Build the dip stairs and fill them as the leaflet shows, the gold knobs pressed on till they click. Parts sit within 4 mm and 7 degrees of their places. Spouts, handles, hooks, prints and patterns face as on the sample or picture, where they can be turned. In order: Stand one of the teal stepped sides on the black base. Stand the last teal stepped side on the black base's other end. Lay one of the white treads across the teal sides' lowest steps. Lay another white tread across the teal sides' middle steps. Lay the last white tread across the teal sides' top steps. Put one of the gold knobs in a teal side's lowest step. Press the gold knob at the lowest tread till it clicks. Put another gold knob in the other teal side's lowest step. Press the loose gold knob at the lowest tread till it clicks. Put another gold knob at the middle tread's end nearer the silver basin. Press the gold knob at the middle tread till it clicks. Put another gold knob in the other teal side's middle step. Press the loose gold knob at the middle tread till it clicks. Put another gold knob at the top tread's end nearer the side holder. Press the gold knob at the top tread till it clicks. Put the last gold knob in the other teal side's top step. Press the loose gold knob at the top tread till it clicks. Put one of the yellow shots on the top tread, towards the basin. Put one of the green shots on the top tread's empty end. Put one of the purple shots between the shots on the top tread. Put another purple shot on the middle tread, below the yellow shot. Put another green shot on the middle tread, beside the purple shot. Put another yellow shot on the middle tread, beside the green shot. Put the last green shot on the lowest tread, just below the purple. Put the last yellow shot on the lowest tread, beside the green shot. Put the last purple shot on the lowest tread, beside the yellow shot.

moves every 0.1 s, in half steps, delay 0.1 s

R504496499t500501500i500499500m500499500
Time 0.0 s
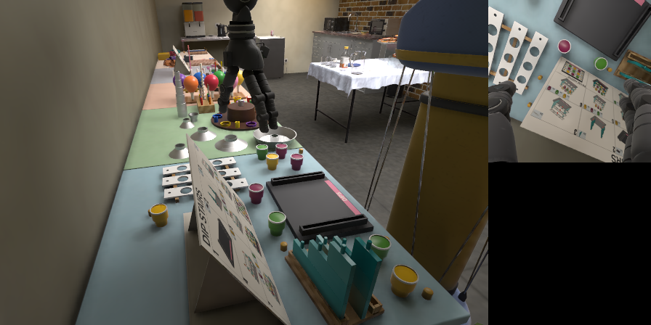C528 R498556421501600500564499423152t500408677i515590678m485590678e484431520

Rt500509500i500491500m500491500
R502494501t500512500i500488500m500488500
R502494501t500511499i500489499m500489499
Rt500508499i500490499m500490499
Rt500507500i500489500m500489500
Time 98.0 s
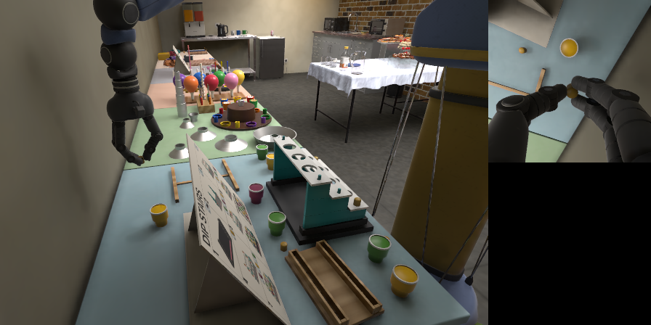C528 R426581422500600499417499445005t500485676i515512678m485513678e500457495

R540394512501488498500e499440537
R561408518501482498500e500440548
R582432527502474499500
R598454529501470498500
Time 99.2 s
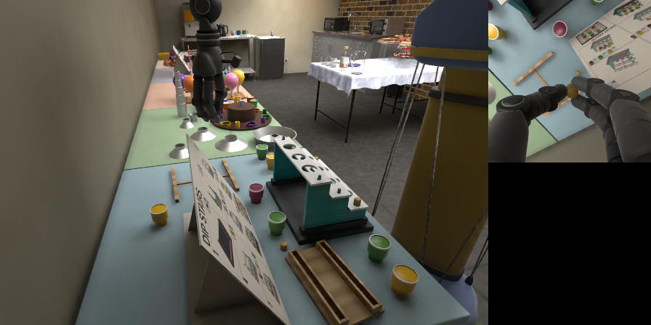C528 R479561439500600499462499407005t500486676i515512678m485513678e503438537

R609516533499468496500
R611514534501466496500
R609514533501466498500
R609516533501466498500e506510527
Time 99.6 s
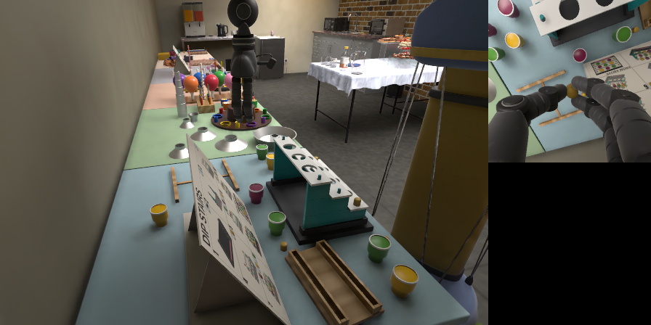C528 R502564446501600499486499401005t500486676i515512678m485513678e505439546

R609514533501466498500e506508527
R610514531500466500500e505512525
R609520533501466498500e504520522
R603526531499468498500e503520509
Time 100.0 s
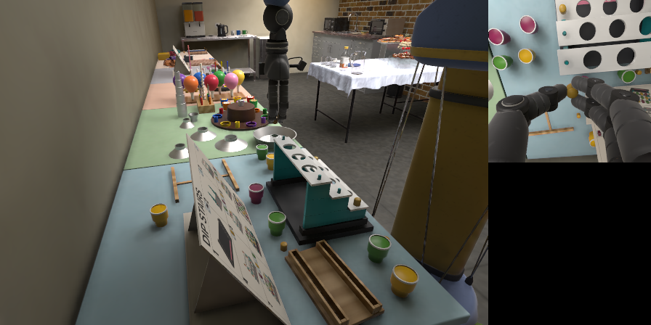C528 R524568453500600499510499401005t500486676i515512678m485513678e506441551

R591546525501472498500e498530501
R575562521500478500500e495538494
R552574516501484498500
R533574510501490498500
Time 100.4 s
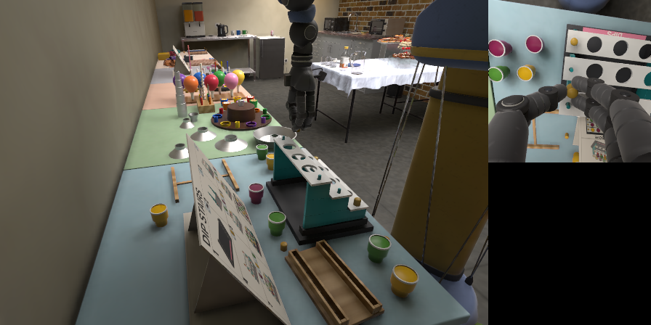C528 R542579458501600499529499404005t500486676i515512678m485513678e505447549

R515560505e499532496
R508538500e498522499
R502516499e500510506
Re500508513
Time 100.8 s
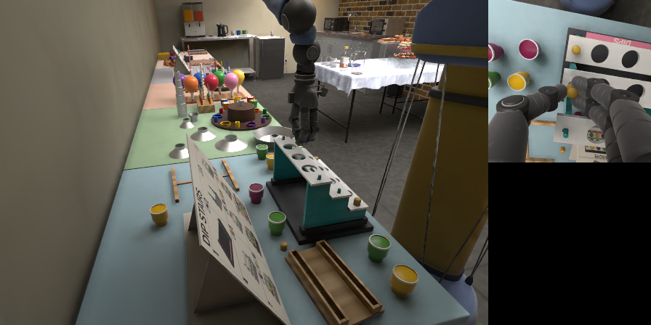C528 R544591459502600500532499405005t500486676i515512678m485513678e504453546

hold
hold
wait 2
R502498499
R501498496
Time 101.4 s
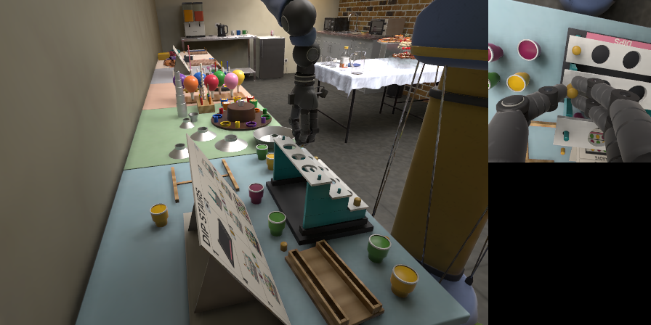C528 R544591459502600499532499405005t500486676i515512678m485513678e504454546

hold
hold
hold
R502502499
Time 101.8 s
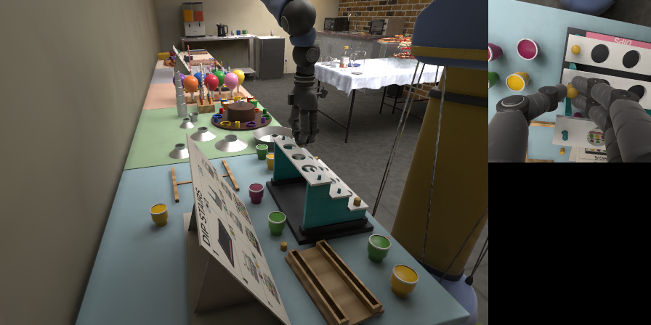C528 R544591459502600500532499405005t500486676i515512678m485513678e504454546

R501508498
R500510500t500506498m500493497
R502510501
R504510499
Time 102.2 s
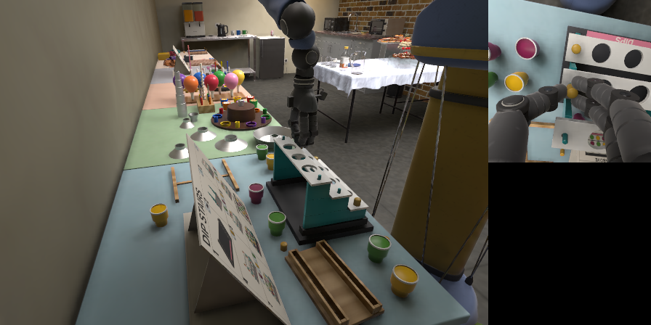C528 R543593458502600500532499405005t500485676i515512678m485513678e504455545

R504512499
hold
hold
hold
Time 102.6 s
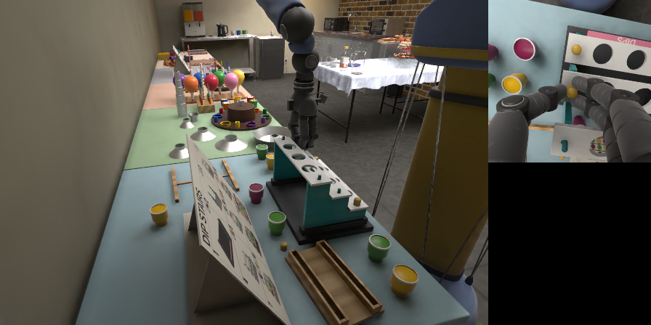C528 R544595458502600500532499405005t500485676i515512678m485513678e504457545

R502498499t500503499i500498499m500497499
R502500499t500501500i500499500m500499500
Rt500498500i500502500m500502500
Rt500497500i500503500m500503500
R502490501t500496500i500504500m500504500
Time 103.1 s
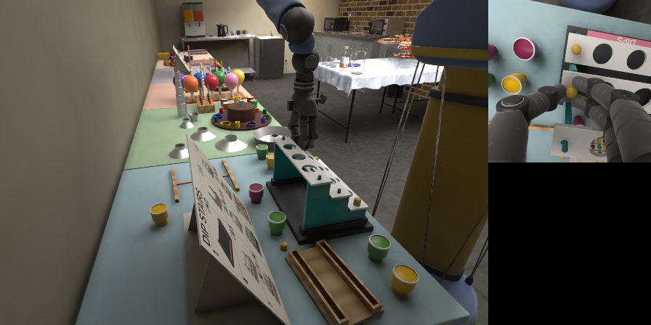C528 R544595458502600500532499405007t500484677i515512678m485514678e504457545

R502482501t500495500i500508500m500506500
R502476499
R504478499t500505500i500496500m500495500
R504486501t500505500i500496500m500495500e501492511
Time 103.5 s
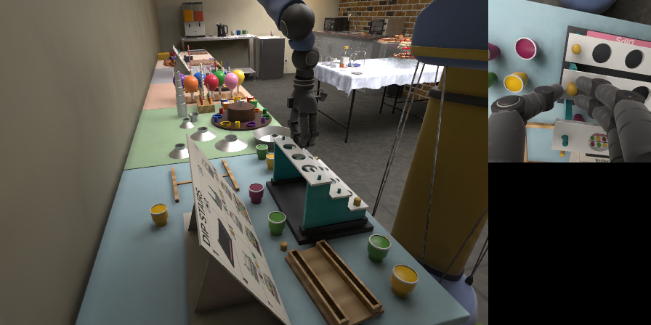C528 R543593458502600499532499405018t500479677i515519678m485519678e504456546

R501494502t500505500i500495500m500495500e501496511
Rt500505500i500495500m500495500e503496511
Rt500505500m500495500
Rt500505500i500495500m500495500
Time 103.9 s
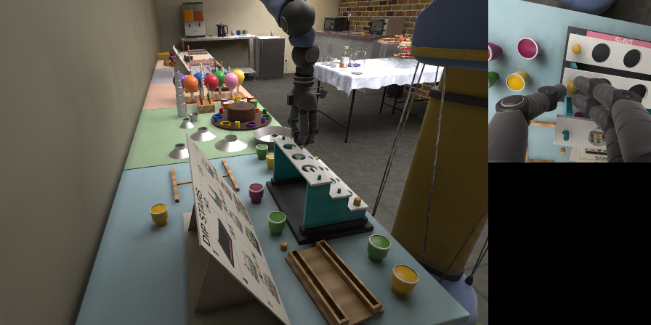C528 R543591459502600499532499405005t500486677i515513678m485513678e504454546

Rt500505500i500495500m500495500
R504504499t500502499i500498499m500498499
R504514499t500505498i500496499m500496499
R502520501t500508497i500494498m500494498
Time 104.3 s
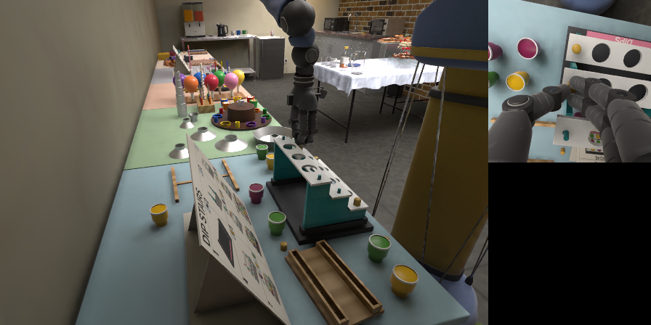C528 R543592459502600499532499405000t500491677i515508678m485508678e504455546

R502522501t500504499i500497499m500497499
R502530501m500497499
R502534501
R501534502500500500500
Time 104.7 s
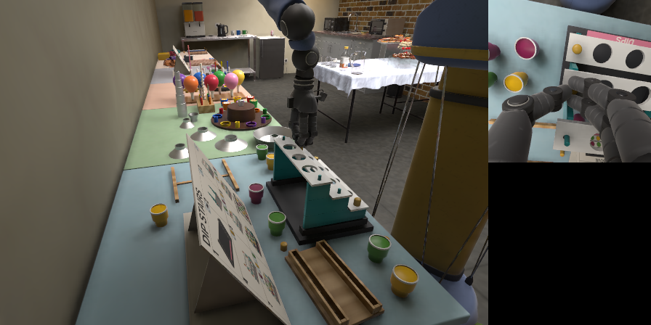C528 R543593458502600499532499405000t500492675i515507677m485507677e504456546

R501534502
hold
hold
R503522503e498506499
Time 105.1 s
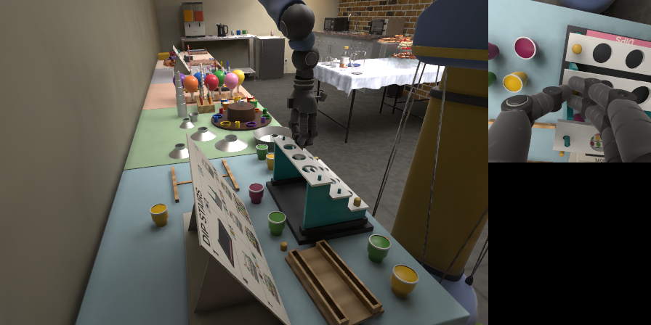C528 R543594458502600499532498405000t500492675i515507676m485507676e504456546

R504506501
R504480501
R506454495500498500500
R521440471499490502500t500498500i500501500m500502500
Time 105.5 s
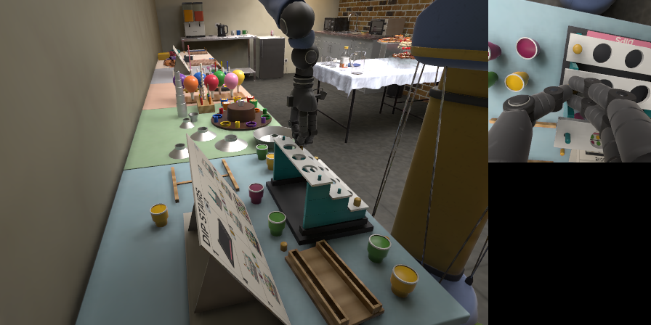C528 R543591459502600499532499405000t500493676i515507677m485506677e504455546

R540446443501478502500t500491501i500508501m500509501
R554478418502468501500t500486501i500513501m500513501e476484384
R558506405502464501500t500488501i500512501m500512501
R559520403500464500500
